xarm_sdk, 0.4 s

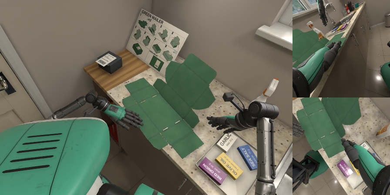R 433 -332 1091, -56 28 -78, 82 13 -55, 29, tips 55 104 74, 27 144 97, 4 153 102, -18 145 98, -40 121 88. L 404 63 913, -6 -31 -95, -22 93 -29, 29, tips 55 -104 74, 27 -143 97, 4 -153 102, -18 -145 97, -40 -124 84. Base. Camera 6 -211 1708, 61 24 -76, 42 -90 5
right.set_servo_cartesian([432.7, -332.0, 1090.6, -144.5, -17.7, 86.6])
right.set_gripper_position(259)
right.move_thumb(55.1, 104.1, 74.0)
right.move_index(26.6, 143.6, 97.2)
right.move_middle(4.4, 153.2, 102.1)
right.move_ring(-17.7, 145.0, 97.5)
right.move_little(-39.7, 121.0, 87.8)
left.set_servo_cartesian([403.7, 62.6, 912.9, -162.8, -7.2, -169.2])
left.set_gripper_position(260)
left.move_thumb(55.0, -103.8, 74.5)
left.move_index(26.8, -143.1, 97.2)
left.move_middle(4.1, -153.4, 102.0)
left.move_ring(-17.7, -144.8, 97.3)
left.move_little(-40.3, -124.3, 83.7)
base.move(0.0, 0.0, 0.0)

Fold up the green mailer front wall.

right.set_servo_cartesian([414.0, -245.4, 1075.0, -139.8, -16.6, 83.9])
right.set_gripper_position(255)
right.move_index(26.5, 142.9, 97.9)
right.move_ring(-18.0, 144.8, 97.7)
right.move_little(-40.2, 122.9, 85.1)
left.set_servo_cartesian([364.0, 56.7, 909.1, -162.4, -9.2, -169.2])
left.move_index(26.8, -143.2, 97.0)
left.move_middle(4.0, -153.6, 101.8)
left.move_ring(-17.6, -144.9, 97.2)
left.move_little(-40.3, -123.8, 84.5)
